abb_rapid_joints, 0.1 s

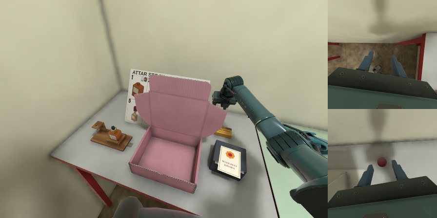R joints 47 37 -23 62 -146 80 21, 622 -454 85, 37 -15 -92, -37 -93 1, 52. L joints 134 -4 124 139 105 37 -92, 271 467 177, 24 25 -94, 72 -69 0, 50. Torso joints 463. Base. Head -13 39. Camera 113 -19 552, 76 -17 -63, -22 -98 0
T_ROB_R: MoveAbsJ [47.4,36.8,-23.4,61.9,-146.2,79.9,21.5], vmax, fine, tool0;
T_ROB_R: g_MoveTo 52.4;
T_ROB_L: MoveAbsJ [133.9,-4.3,124.0,138.5,105.1,36.6,-91.7], vmax, fine, tool0;
T_ROB_L: g_MoveTo 50.1;
Set_torso [463.3];
Set_base [0.0,0.0,0.0];
Set_head [-12.7,39.1];

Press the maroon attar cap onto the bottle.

T_ROB_R: MoveAbsJ [48.4,35.0,-24.5,56.4,-146.7,75.9,19.6], vmax, fine, tool0;
Set_base [-0.1,0.1,0.0];
